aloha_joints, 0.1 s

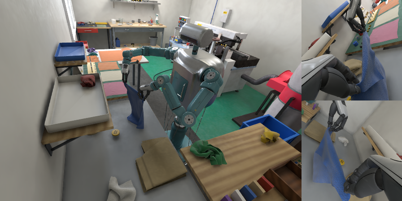R joints 78 59 -70 101 98 -57 -23, 508 -210 266, 6 10 -99, 51 85 11, 0, tips 14 41 125, 21 46 124, 5 53 127. L joints 48 21 -40 125 40 -93 22, 443 45 259, 9 -8 -99, -76 64 -12, 1, tips 15 -38 125, 22 -52 126, 5 -55 126. Torso joints 358. Base. Camera 751 825 860, -34 -73 -59, -92 38 7
[0.843, 0.375, -0.696, 2.173, 0.696, -1.623, 0.391, 0.01, 0.015, -0.038, 0.125, 0.022, -0.052, 0.126, 0.005, -0.055, 0.126, 1.368, 1.021, -1.214, 1.763, 1.712, -0.986, -0.394, 0.00, 0.014, 0.041, 0.125, 0.021, 0.046, 0.124, 0.005, 0.053, 0.127, 0.358, 0.000, 0.000, 0.000]

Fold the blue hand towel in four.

[0.795, 0.373, -0.736, 2.217, 0.649, -1.631, 0.425, 0.00, 0.019, -0.074, 0.108, 0.019, -0.031, 0.115, 0.005, -0.043, 0.119, 1.334, 1.055, -1.222, 1.803, 1.704, -0.973, -0.412, 0.00, 0.019, 0.075, 0.107, 0.019, 0.027, 0.114, 0.005, 0.040, 0.120, 0.358, 0.000, 0.000, 0.000]
